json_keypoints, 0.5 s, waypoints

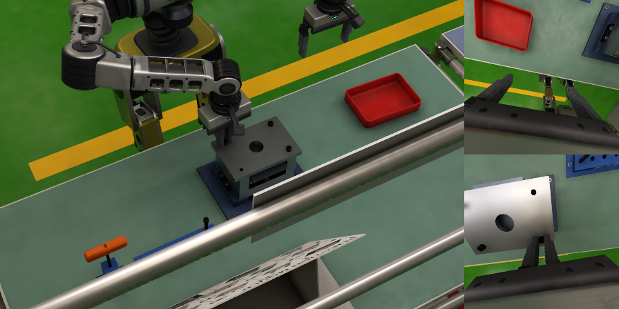R 443 -118 1069, 0 0 -100, -2 -100 0, 12. L 370 221 1134, 0 0 -100, -11 -99 0, 110. Base. Camera 1295 -699 2374, -49 35 -80, 56 83 2
{"right": {"points": [443.0, -117.8, 1189.2, 443.3, -102.1, 1069.1, 442.5, -134.2, 1069.2]}, "left": {"points": [369.7, 221.3, 1253.9, 362.6, 156.4, 1134.1, 377.3, 285.6, 1133.7]}, "base": [0.0, 0.0, 0.000]}

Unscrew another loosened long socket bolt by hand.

{"right": {"points": [442.1, -118.0, 1188.1, 433.4, -114.1, 1068.1, 451.6, -122.4, 1068.1]}, "left": {"points": [369.5, 221.5, 1253.6, 362.3, 156.6, 1133.8, 377.0, 285.8, 1133.5]}}
